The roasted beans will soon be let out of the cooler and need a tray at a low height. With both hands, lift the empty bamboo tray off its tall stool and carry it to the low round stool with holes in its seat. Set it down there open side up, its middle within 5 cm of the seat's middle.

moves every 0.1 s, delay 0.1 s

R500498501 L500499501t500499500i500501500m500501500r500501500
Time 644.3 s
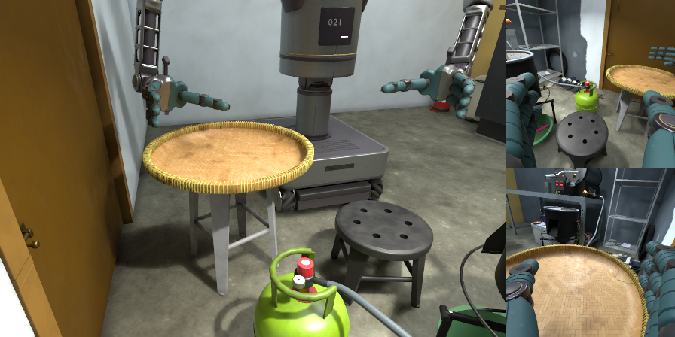C525 R450558491563508423423489437202t500381732i537616735m500616735r463616735e419447590 L637554509431508428428496569202t500620732i537383734m500383734r463383734e730460632

R499498503501501500500t500506500i500494500m500494500r500494500 L495500498501500499500t500494500i500506500m500506500r500506500
R496498506502503500500t500511500i500489500m500489500r500489500 L487501494502501499500t500488500i500512500m500512500r500512500
R492498511503506500500t500511500i500489500m500489500r500489500 L476502487504502498500t500489500i500512500m500512500r500512500
R488498514505509499500t500509499i500489499m500489499r500489499 L467505482506502496500t500490500i500511500m500511500r500511500
R486498517507511499500t500507499i500489499m500489499r500489499 L458506478509502495500t500493500i500511500m500511500r500511500
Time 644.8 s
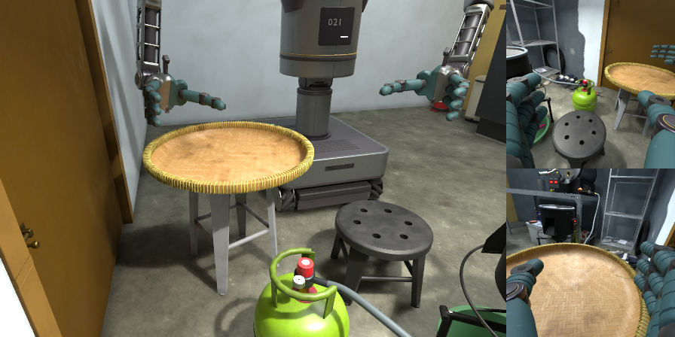C525 R447558494558511419419492441184t500392732i537604735m500604735r463604735e417445592 L630555505429512430429495571183t500608732i537396735m500396735r463396735e729460628

R486498518508513498500t500506500i500489500m500489500r500489500 L453506476510502494500t500494500i500511500m500511500r500511500
R486499518509514498500t500506500i500488500m500488500r500488500 L451505474511502493500t500494500i500511500m500511500r500511500
R487500518509515499500t500508500i500487500m500487500r500487500 L451505474512501493500t500493500i500511500m500511500r500511500
R488500517509515499500t500508500i500488500m500488500r500488500 L451505474512500493500t500492500i500511500m500511500r500511500
R489501517510516498500t500509499i500488500m500488500r500488500 L451505475511500494500t500491499i500511500m500511500r500511500
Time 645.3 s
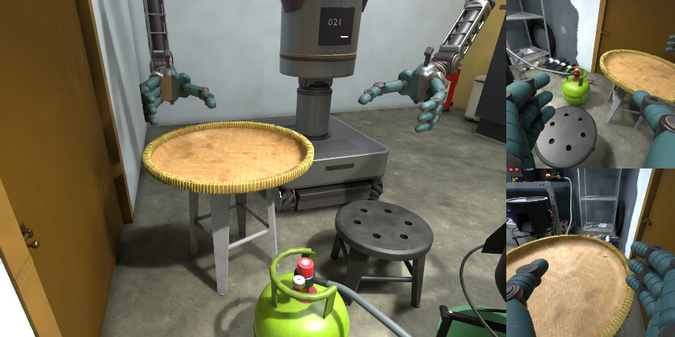C525 R439559502536522409407501464155t500402732i537585734m500585734r463585734e411433605 L605560491429531437431488571156t500598733i537413735m500413735r463413735e724462612

R490502516510516498500t500509499i500488500m500488500r500487500 L453505476510499494500t500491499i500512500m500512500r500512500
R491502514510516498500t500510500i500488500m500488500r500488500 L454504476509499494500t500491499i500512500m500512500r500512500
R492503514510515498500t500511500i500488500m500488500r500488500 L455505477509498494500t500490500i500512500m500512500r500512500
R492503513510515498500t500512500i500495500m500495500r500495500 L456505477508497495500t500490500i500511500m500511500r500511500e460549496
R494504512510516498500t500512500i500495500m500495500r500495500 L457506478508496495500t500489500i500505500m500505500r500505500e456548495
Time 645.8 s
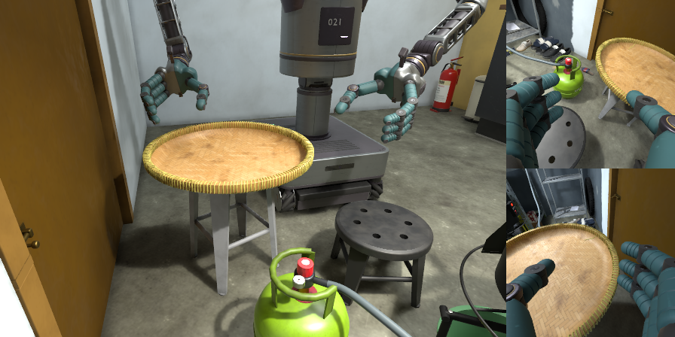C525 R433562509509539408401509494123t500416732i537568734m500568734r463568734e408423617 L581565478433548444430482569125t500585732i537431735m500431735r463431735e711473599

R495504511510516498500t500512500i500496500m500496500r500496500 L458506478507495495500t500488500i500505500m500505500r500505500e457535484
R495506511510516499500t500511500 L457506477506494495500t500488500e458521473
R495508510510516499500t500502500i500499500m500499500r500499500 L457508477505494496500t500489500i500502500m500502500r500502500e458513466
R497509509510516498500t500504500i500496500m500496500r500496500 L457509478504493496500t500498500i500502500m500502500r500502500e457507464
R498511508510516498500i500499500m500499500r500499500 L458510479503493495500t500493500i500505500m500505500r500505500e456503462
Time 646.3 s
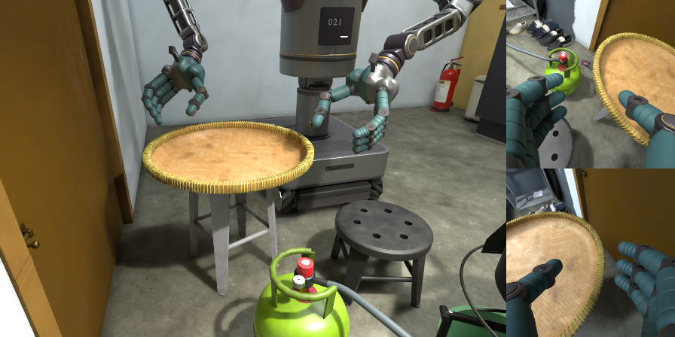C525 R429567515484555418404510525107t500429732i537564734m500564734r463564734e408419620 L558570466441560446424479561104t500569732i537437735m500437735r463437735e691484585

R499512507509515499500t500505500 L460509479502493495500t500499500i500501500m500501500r500501500e455500464
R501514506508514499500t500503500i500499500m500499500r500499500 L464511481502493496500t500492500i500503500m500503500r500503500e456498467
R501513504506510499500t500509500i500496500m500495500r500496500 L471509485501494497500t500499500i500498500m500498500r500498500e463496473
R502512503504505500500t500502500i500501500m500501500r500501500 L479508490e473494479
R501507502i500501500 L489504494e484496487
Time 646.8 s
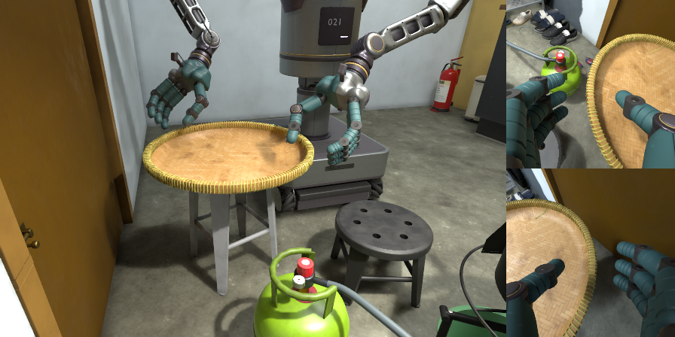C525 R428575519469566432412508548096t500436732i537561734m500560734r463560734e409421610 L540576456450566444417482552097t500564732i537439735m500439735r463439735e671481566

Rm500503500 L497501497
Ri500501500 Li500499500m500499500r500499500
L501498501
hold
hold
hold
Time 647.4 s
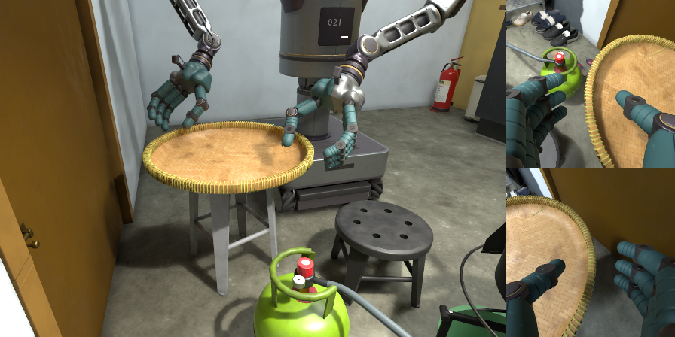C525 R428577519468566432413507548099t500435732i537562734m500563734r463563734e409423609 L538577455451566443416482552099t500565732i537438735m500438735r463438735e667480563

R501496501 L501496501
hold
hold
hold
R497502496t500503500i500497500m500497500r500497500 L497502497t500497500i500503500m500503500r500503500e492494492
R495506492t500508500i500492500m500492500r500492500 L494506494t500492500i500508500m500508500r500508500e487489486
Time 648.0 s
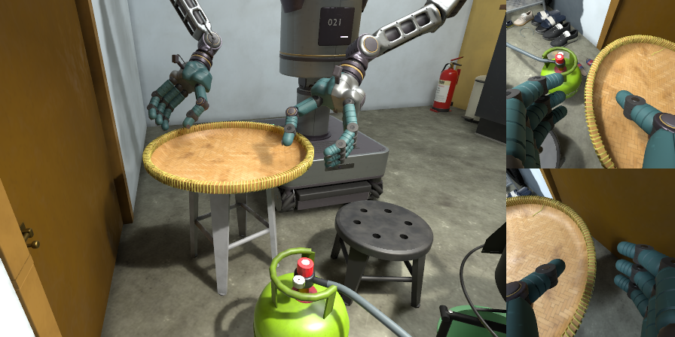C525 R428576519468566432413507548099t500435732i537562734m500563734r463563734e409423609 L538577455451566443416482552099t500565732i537438735m500438735r463438735e667480563

R494510491t500512500i500488500m500488500r500488500 L492510493t500488500i500512500m500512500r500512500e484488484
R496512493500501500500t500512500i500488500m500488500r500488500 L494512495t500488500i500512500m500512500r500512500e484491486
R498512496t500512500i500488500m500488500r500488500 L496512497t500488500i500512500m500512500r500512500e485493488
R498513497t500512500i500488500m500488500r500488500 L498512498t500488500i500512500m500512500r500512500e486495490
R499513499t500512500i500488500m500488500r500488500 L500513499500500499500t500488500i500513500m500513500r500513500e488498493
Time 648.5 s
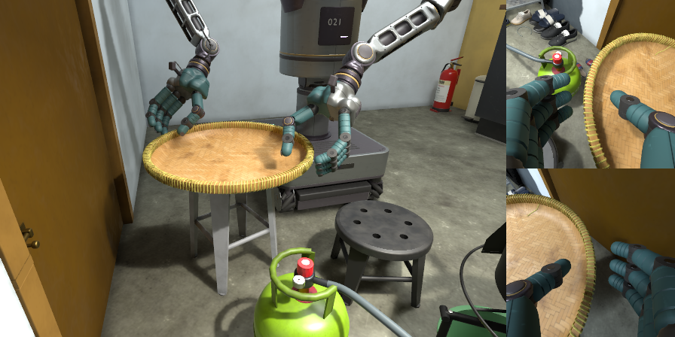C525 R426582515468566432413507549073t500448732i537548735m500549735r463549735e410428606 L535583452451566443416482552072t500552732i537452735m500452735r463452735e661475556

R500511500t500512500i500488500m500488500r500488500 L499511500t500487500i500513500m500513500r500513500e489500496
R500506501t500512500i500488500m500488500r500488500 L500506501t500487500i500513500m500513500r500513500e492500497
Rt500512500i500488500m500488500r500488500 Lt500487500i500513500m500513500r500513500
R501498501500500499500t500512500i500488500m500488500r500488500 Lt500487500i500513500m500513500r500513500
Rt500513500i500488500m500488500r500488500 Lt500487500i500513500m500513500r500513500
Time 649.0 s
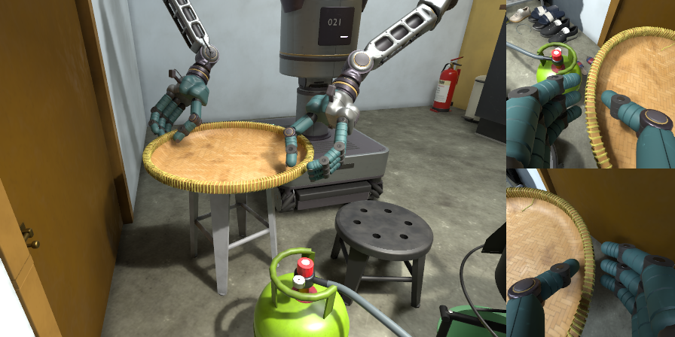C525 R425588515467566432413507549037t500465732i537530735m500531735r463531735e411433606 L535588451451566443416483552035t500534732i537471735m500471735r463471735e658475555

Rt500512500i500489500m500489500r500489500 Lt500488500i500506500m500506500r500506500
Rt500502499i500500499m500500499r500500499 Lt500494499i500505499m500500499r500505499
Rt500506496i500500498m500497497r500500498 Lm500505498
Rt500513493i500498497m500493496r500498497 Lt500491496i500505498m500510497r500505498
Rt500516492i500494497m500491496r500494497 Lt500486493i500508497m500514496r500508497
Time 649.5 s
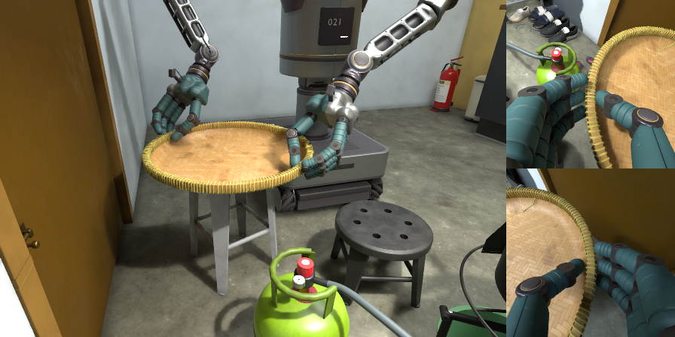C525 R426587515468567433413508549021t500474732i537520734m500523735r463520734e411432606 L535588451451566443416483552016t500522732i537483734m500478735r463483734e657475554

Rt500515494i500494498m500489496r500494498 Lt500484493i500508497r500508497
Rt500512496m500488496 L501498500t500484493m500514495
Rt500510497
R499497502i500498500m500487496r500498500 L501497500
R499491502t500511496 L501490500t500485494e501491494
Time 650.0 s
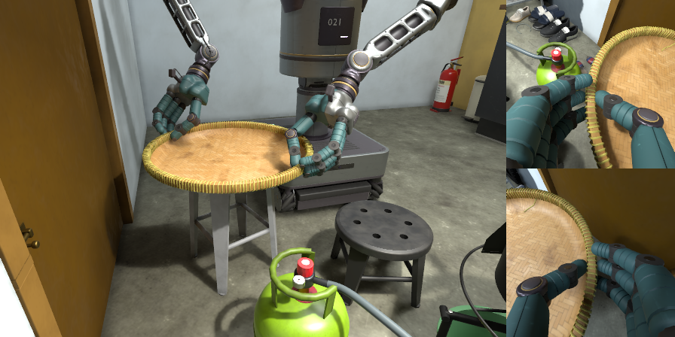C525 R426587515468566432413508549015t500480729i537513731m500523734r463514731e411432606 L535588451451566443416483552014t500521731i537491731m500479735r463490732e657475555

R499483501m500486495 L501482500e503481489
R499475500t500512496i500499500m500485495r500498500 L502474500e506476487
R498473501i500499500 L501473500e506477488
R499476501m500484495 L501476500
R499481501i500499500r500497499 L501481500
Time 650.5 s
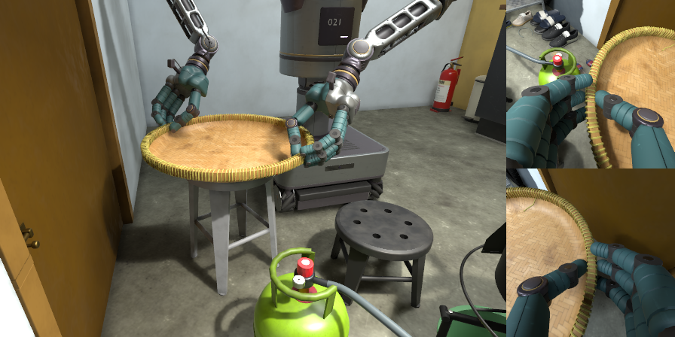C525 R426578515468567433413508549015t500480730i537512731m500523735r463513731e410425606 L535579451452566443416483552014t500521731i537491731m500479735r463490732e660468551

R499489500t500513495i500499500 L502488500
Rm500484494
Ri500499500
Rm500483494 Lt500486494
R501497501 L503496500r500501500
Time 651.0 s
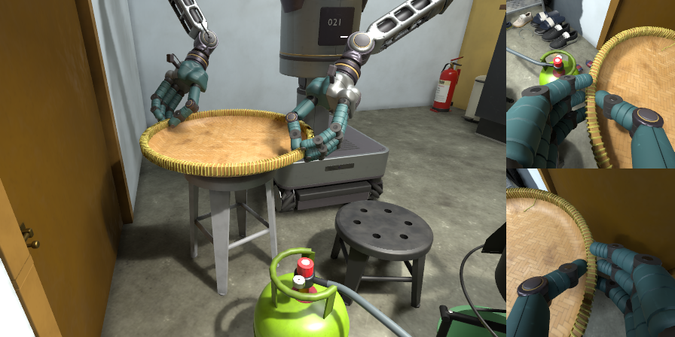C525 R426575515468567433413508549015t500480730i537511731m500523735r463512731e409420606 L535576451452566443416483552014t500521731i537491731m500479735r463490732e661464549

R508497502 L511496503
R517496502500499501500 L522496506499499500500
R529496503500498501500e502510494 L537496510499498501500
R538495503500497501500e502512494 L547496514500497501500
R544495504500497500500e503515493 L554495516500497501500
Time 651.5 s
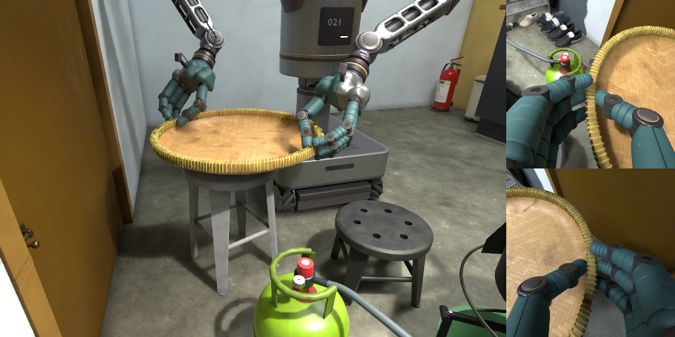C525 R435575515470567432412507547014t500480730i537510731m500523735r463512731e410422604 L545575454453566441415484550014t500521731i537491731m500479735r463489732e669465553

R545495503500496500500e504515490 L556495517500496501500
R546495503500496500500e505517489 L557496518501496500500
R545495503499496500500e505518489 L556496518501496500500
R545495502499496500500e506519488 L556495517500496501500
R546497502500495500500e507521488 L557496517500496501500t500487495i500499500
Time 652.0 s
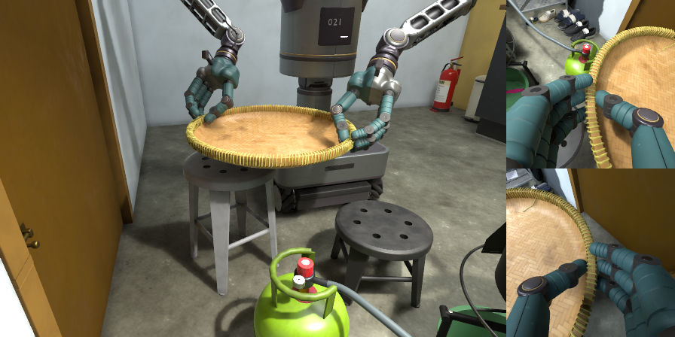C525 R458573517474566430409508541014t500480730i537510731m500523735r463512731e412430600 L572573464457566438411483543014t500521731i537491731m500479735r463490732e691464567

R546497501500495500500t500512496i500499500m500483494r500497499e509522485 L557497518500496500500
R546498501500496500500e510524483 L557498518500496500500
R546498500500496500500e511525483 L557499518500496500500
R547499500500495500500e512526484 L557500518501496500500
R546501499500495500500e515528483 L556502518500495500500
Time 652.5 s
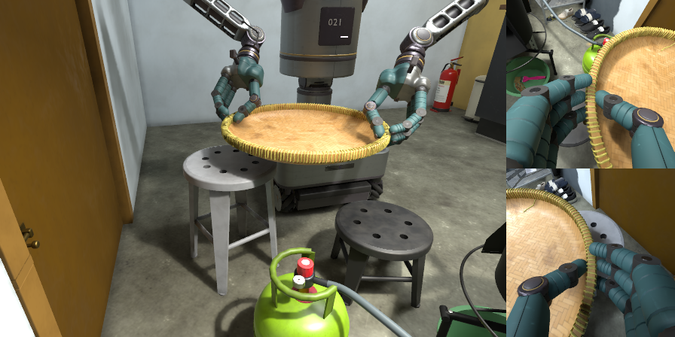C525 R482573517480566428406507533014t500480731i537509731m500522735r463512731e416441593 L600573473462566435409483537014t500521731i537491731m500479735r463490732e710463586

R547503498500495500500e517529481 L556503517500495500500
R547506497500495500500t500513495m500482493r500496498e519531480 L557506517500495500500
R547508496500495500500e522532479 L557508516500495501500
R547512494500495500500e524533479 L556512515500495501500
R547514492500495500500e526533479 L556515512500495500500
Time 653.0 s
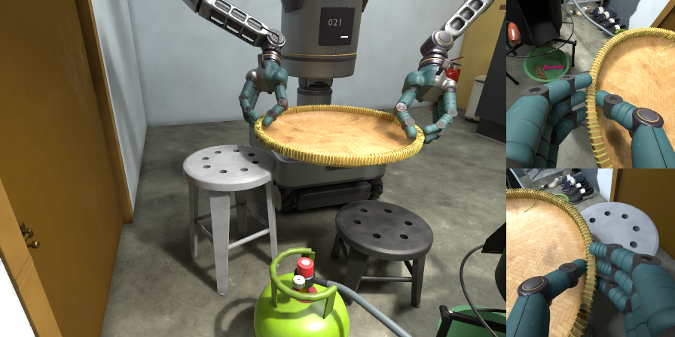C525 R507576515486566426403507525014t500480731i537509731m500522735r463511731e425457584 L628577482467566432406483529014t500521732i537491731m500479735r463490732e722461606

R547519490500496500500e529534479 L555519508500495500500
R546522487500496500500e532533479 L553523505500496500500
R544527484500496500500e533531479 L550528500500496500500
R541531481501496500500e533529480 L547531495500496499500
R536535477501497499500e533527482 L542535489
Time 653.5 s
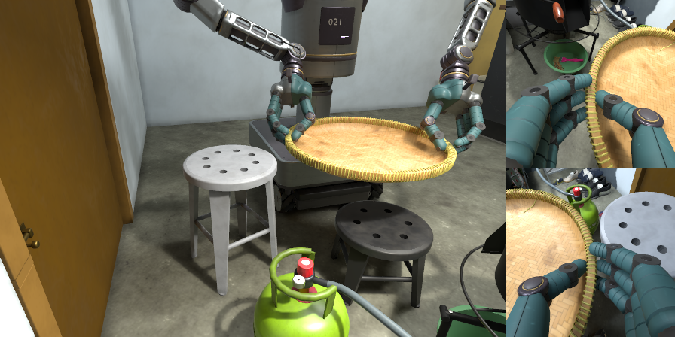C525 R531589509491566425402507518014t500480731i537509731m500522735r463511731e441475573 L654589484471566430404482522014t500521732i537491731m500479735r463490732e725464620

R531536474501498499500e533524483 L536536483500497499500
R525538471e532521485 L528538477
R519539469501498500500e530518486 L522539473500497499500
R512541466e528514487 L515540469
R506541464e526512488 L509541467
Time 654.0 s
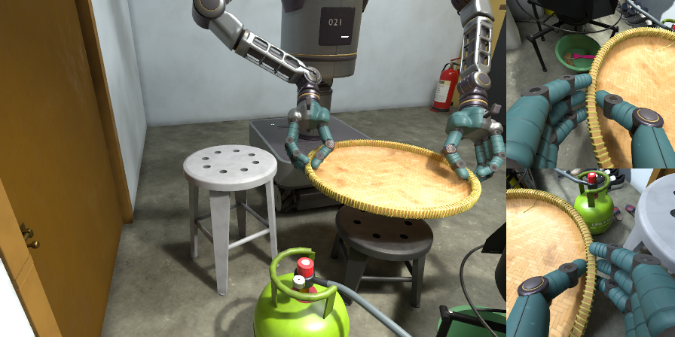C525 R545609494493565425401506515014t500480731i537509731m500522735r463511731e459488566 L670610473473566430404481520014t500522732i537491731m500479735r463490732e716475615

R501539464e524510489 L503538465
R497535466e521508490 L499535466
R494526471 L496527472
R493517477 L495519479
R495511485 L496513487e471510479
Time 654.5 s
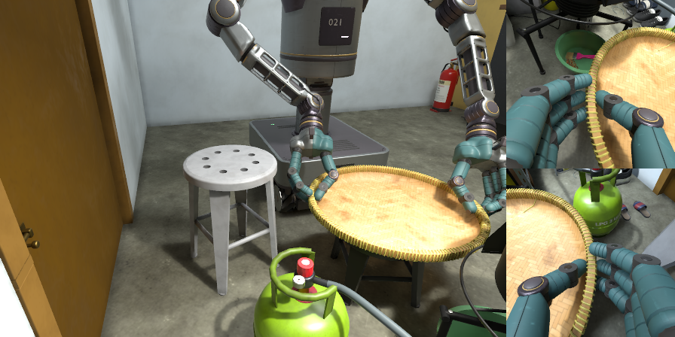C525 R546628477493566425401507515014t500480731i537509731m500522735r463511731e472495561 L670629457472566430404481520014t500522732i537491731m500479735r463490732e694489595

R496510492 L498510491e477505482
R498506497t500512496m500481493 Le486503489
L500500499t500488495m500512496
hold
hold
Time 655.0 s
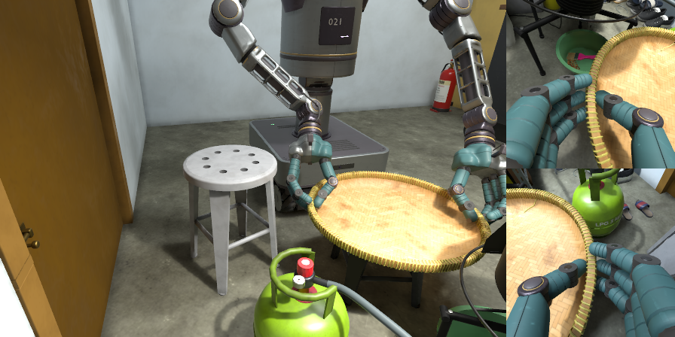C525 R545631474494566425401507514014t500479731i537509731m500522735r463511731e475495560 L669632453474566429403483519014t500521732i537491731m500479735r463490732e685492589

hold
hold
R499500500 L501500501
hold
hold
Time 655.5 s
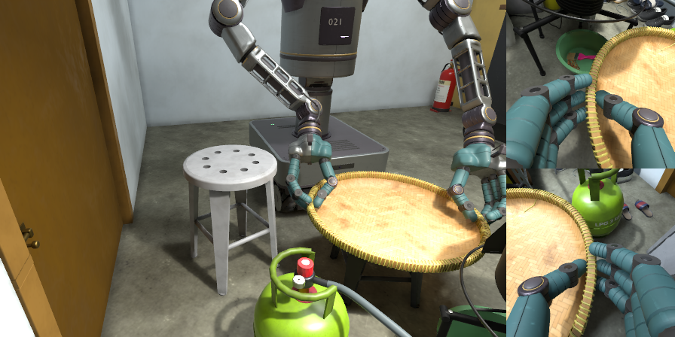C525 R544631474494566425401507514014t500480731i537509731m500522735r463511731e474495560 L669632453475566429403483519014t500522732i537491731m500479735r463490732e685492589

hold
hold
hold
hold
hold
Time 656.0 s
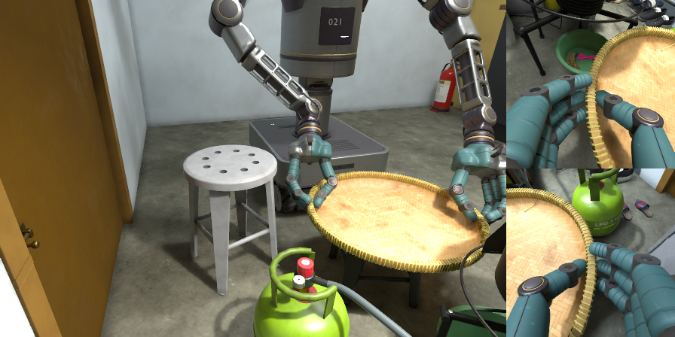C525 R545631473494566425401507514014t500480731i537509731m500522735r463511731e474495560 L669632453475566429403483519014t500522732i537491731m500479735r463490732e685492589

hold
hold
hold
hold
hold
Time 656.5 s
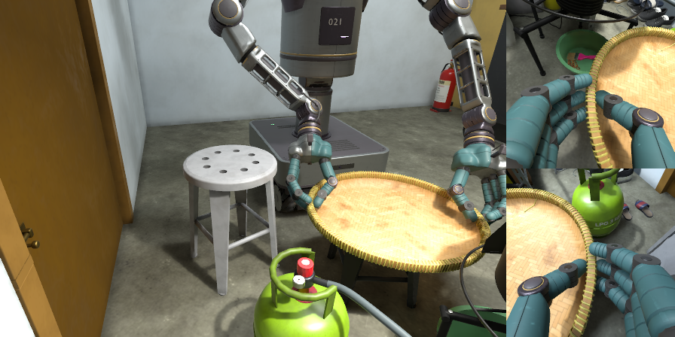C525 R545631473494566425401507514014t500480731i537509731m500522735r463511731e474495560 L669632453475566429403483519014t500522732i537491731m500479735r463490732e685492589

Lt500487495m500513496r500502499
hold
hold
hold
Ri500499500m500480492r500495498
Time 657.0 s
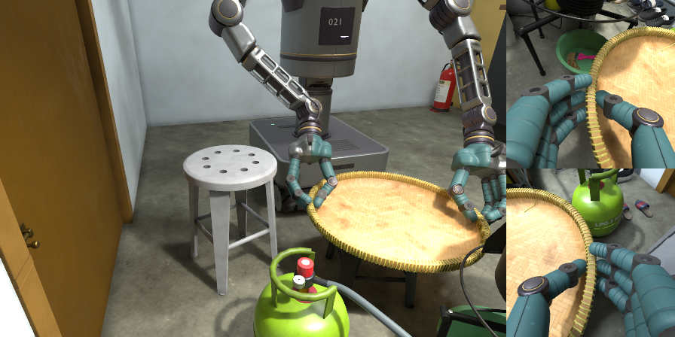C525 R545631473494566425401507514014t500480731i537509731m500522735r463511731e474495560 L669632453475566429403483519014t500521732i537491731m500479735r463490732e685492589

hold
hold
hold
R499501500t500506498m500490496r500498499 L501501501t500494498m500506498r500501500
R499502500t500501500m500499500r500501500 Lt500499500m500501500r500500501
Rt500499500i500501500m500501500 Lt500501500i500499500m500499500r500499500
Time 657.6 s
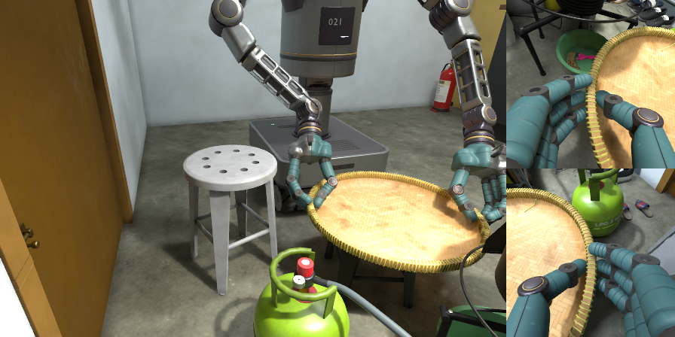C525 R545631473494566425401507514015t500479731i537509731m500522735r463511731e474495560 L669632453475566429403483519014t500522732i537491731m500479735r463490732e685492589

Rt500498500i500502500m500501500r500502500 Lt500501500i500498500m500498500r500498500
Rt500497500i500504500m500502500r500502500 L500501501t500501499i500497500m500497499r500497499
R499500501t500497500i500504500m500502500r500503500 L500499502t500502499i500496500m500497500r500496500
R500492503t500489501i500514502m500508499r500512502 L501491503t500508500i500487502m500493500r500486502
R501482505t500482501i500521503m500512499r500519502e491494500 L502481505t500516500i500481503m500489500r500480502
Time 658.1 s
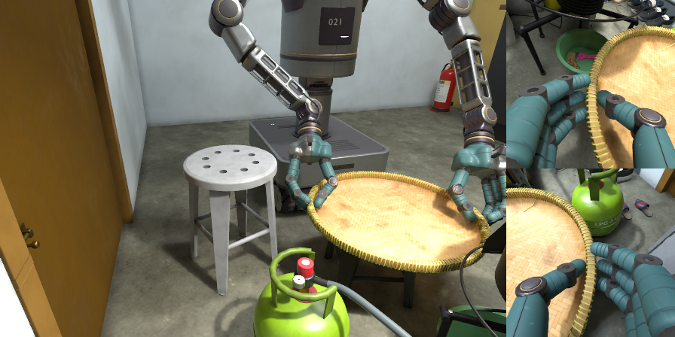C525 R544631474494566425401507514021t500476731i537513731m500525735r463514731e474495560 L670632453475566429403483519021t500526732i537487731m500476735r463487732e685492589

R504470508t500478501i500522503m500516500r500522503e486491499 L502468508t500519500i500479503m500485500r500480502
R508462512t500480500i500522502m500517500r500522502e484488498 L503460512t500518500i500479502m500483500r500479501
R513456517t500487500i500518501r500517501e486488497 L505455516t500514500i500481501m500485500r500482501
R517453519r500511500e490489497 L506453518t500508500i500487500
R519458520e494494498 L505457519
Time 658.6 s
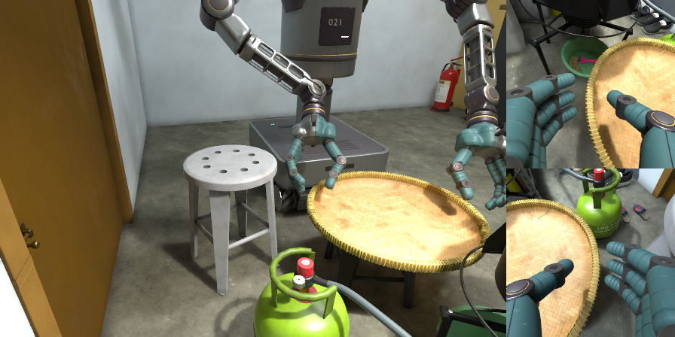C525 R548614480494567426401507514067t500451732i537544735m500546735r463544734e467490559 L672615459477566429403484517066t500549732i537456735m500455735r463456735e704482599

R518465518e498498498 L505464517t500501500
R515474514e502501499 L503474513
R511481510 L503481509
R506490505 L500489504
R503496502
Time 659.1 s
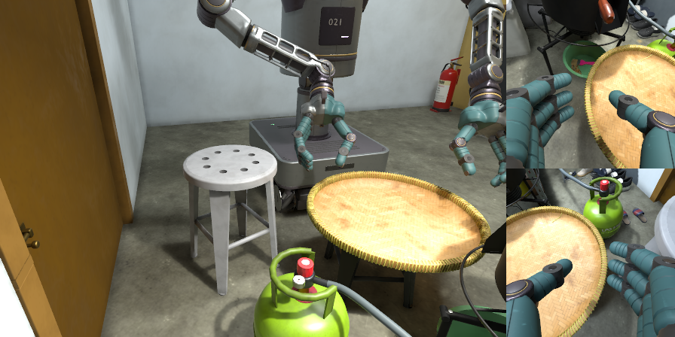C525 R556600488494567426401507514070t500449732i537548735m500548735r463547734e465487558 L674600466476566429403484518070t500551732i537452735m500452735r463453735e718469608

hold
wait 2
L500498501
hold
R499499501 L499498501
hold
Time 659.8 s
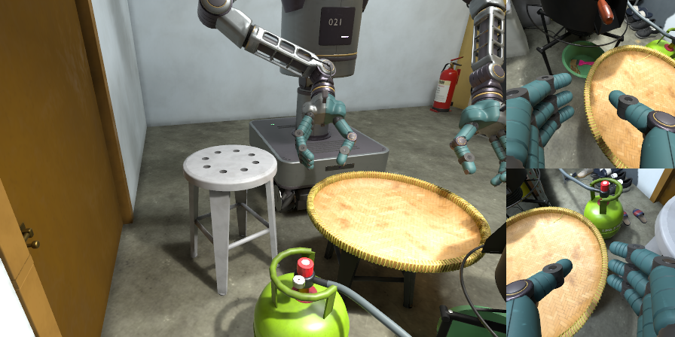C525 R556600488494566425401507514070t500449732i537548735m500548735r463547734e465487558 L674600466475566429403483518070t500551732i537452735m500452735r463453735e718468608

hold
hold
hold
hold
hold
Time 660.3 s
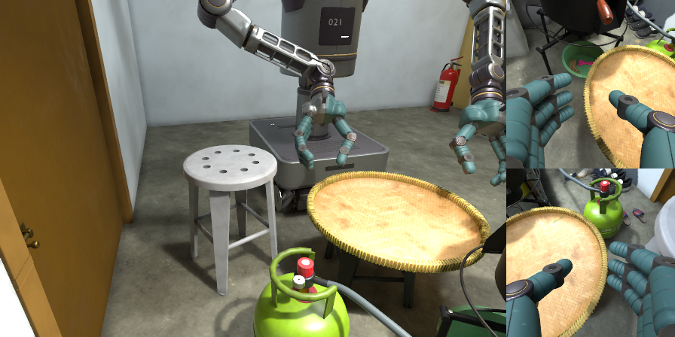C525 R556600488494566425401507514070t500449732i537548735m500548735r463547734e465487558 L674600466475566429403483518070t500551732i537452735m500452735r463453735e718468608

hold
hold
hold
hold
hold
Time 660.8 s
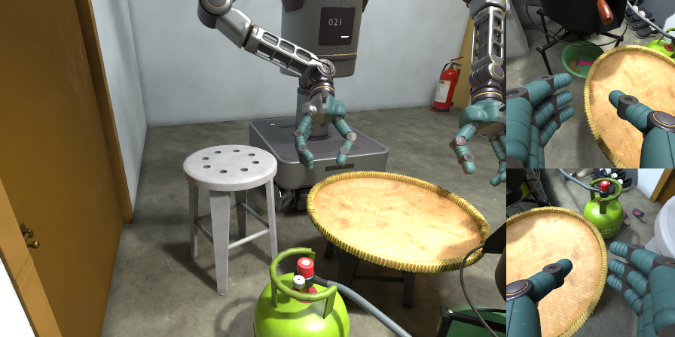C525 R556600488494566425401507514070t500449732i537548735m500548735r463547734e465487558 L674600466475566429403483519070t500551732i537452735m500452735r463453735e718468608

done
